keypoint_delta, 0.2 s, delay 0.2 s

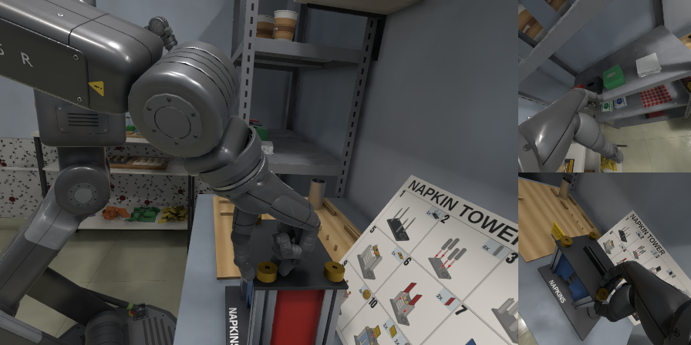R 27 209 290, 0 100 0, 85 0 53, 31, tips 15 24 125, 23 69 125, 6 70 126, -10 40 66, -21 39 59. L -326 -1 1278, 0 100 0, -89 0 -46, 96, tips 15 12 123, 21 -106 124, 4 -106 125, -13 -107 122, -28 -104 102. Base. Camera 399, 3 30 95, 100 -9 0

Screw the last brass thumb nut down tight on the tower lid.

R502500500534500488467500512t500506500i501495500m500494500r500500499l500500500 L501500499501499500501499500 B500500500
